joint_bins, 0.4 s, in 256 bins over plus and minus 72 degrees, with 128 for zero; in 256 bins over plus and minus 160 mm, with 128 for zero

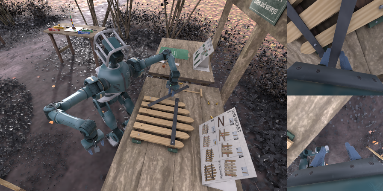R joints 127 73 -114 92 -79 101 19, 427 -448 141, -1 0 -100, -1 -100 0, 64. L joints 124 60 -120 109 -74 86 -58, 426 296 93, 0 1 -100, -98 20 0, 30. Torso joints 257. Base. Camera 876 -546 922, -50 54 -68, 72 70 2

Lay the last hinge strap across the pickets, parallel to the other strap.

128 128 128 128 128 128 128 149 127 104 132 137 135 117 185 0 128 128 128 128
